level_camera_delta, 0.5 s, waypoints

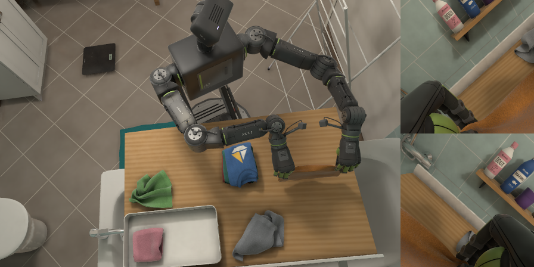R 207 1245 322, 6 97 -24, 22 -25 -94, 1, tips 14 35 125, 22 52 126, 1 50 126, -13 46 122, -28 49 109. L 411 1246 338, -3 97 -25, 9 25 96, 2, tips 15 -36 125, 21 -52 126, 5 -52 127, -13 -47 121, -28 -49 109. Base. Camera 2248, -10 92 38, 99 11 0

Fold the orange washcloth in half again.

R501498488498500499499t506541478i497476488m504488493r500501500l500500500 L501499489498500500498t506458478i497523489m501515492r500500500l500500500 B500500500
